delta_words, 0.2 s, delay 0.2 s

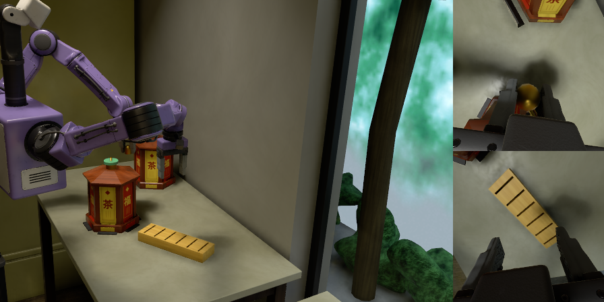R -153 620 1556, 0 100 1, 85 0 52, 70. L -353 637 1826, 6 92 39, 99 -1 -14, 30. Base. Camera 885, 2 32 95, 100 -5 0

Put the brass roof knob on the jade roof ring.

R right 0 tipaway 0 L left 29 up 53 near 107 cw 6 close 4 B500500500
